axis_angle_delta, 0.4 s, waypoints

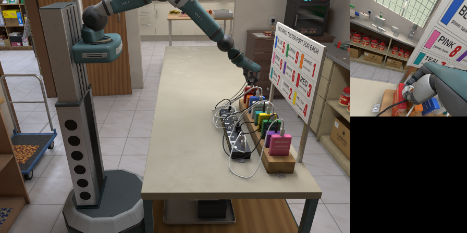R 786 -121 152, 17 20 -97, 87 -49 5, 0, tips 8 36 123, 17 55 126, 7 45 63. Base. Camera 371 -1413 639, 3 89 -45, 100 -4 -1

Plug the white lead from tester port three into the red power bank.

position: 0.0 0.3 -0.9; rotation: 0.65 -0.23 -0.72 3.5; thumb: 1.0 2.7 -1.1; index: 0.5 -2.9 -1.5; middle: 0.0 0.0 0.0
base: 0.0 0.0 0.0
